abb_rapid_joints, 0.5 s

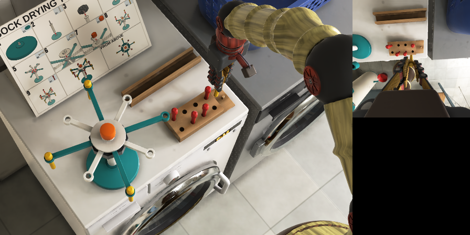R joints 31 19 39 81 0 41 -16, 538 -305 224, 0 0 -100, -26 -97 0, 16. Torso joints 411. Base. Camera 253 343 1496, 22 -35 -91, -78 -62 5
MoveAbsJ [31.1,18.9,38.9,81.1,0.0,40.9,-16.1], vmax, fine, tool0;
g_MoveTo 16.5;
Set_torso [411.3];
Set_base [0.0,0.0,0.0];

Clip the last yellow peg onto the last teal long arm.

MoveAbsJ [22.7,10.3,37.3,83.3,0.1,49.2,-7.8], vmax, fine, tool0;
g_MoveTo 11.9;
Set_base [0.2,0.0,0.0];
